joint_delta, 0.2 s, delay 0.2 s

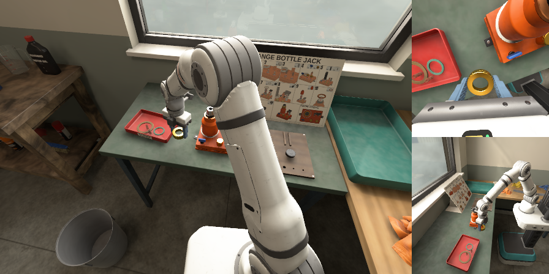R joints -33 37 95 1 49 -121, 537 316 87, 0 1 -100, -44 -90 -1, 57. Torso joints 488. Base. Camera 1 156 684, 65 5 -75, 8 -100 0

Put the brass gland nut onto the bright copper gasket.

R577458425568667426488 B500500500
